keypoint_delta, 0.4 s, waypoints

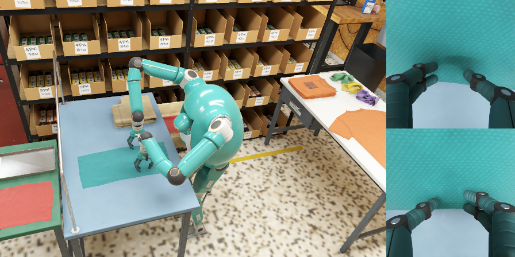R -206 1448 1485, -3 100 0, -93 -2 -36, 40, tips 0 -29 146, 12 28 147, -12 28 147. L -141 1449 1303, -3 100 -2, 93 4 36, 40, tips 0 29 145, 12 -28 146, -12 -28 146. Base. Camera 2279, 6 65 76, 100 -10 0

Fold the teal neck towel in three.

R500509500499501500499501500t500500500i500500500m500500500 L501510500503499501494499498t500500500i500500500m500500500 B500500500
